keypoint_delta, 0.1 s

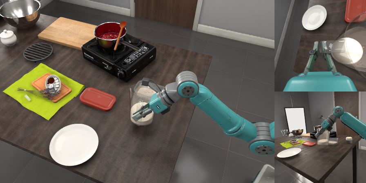R -2 754 580, -74 66 -7, 18 30 94, 9. Camera 1704, 0 73 68, 100 0 0

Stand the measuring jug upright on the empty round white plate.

R469497481506510512501501497
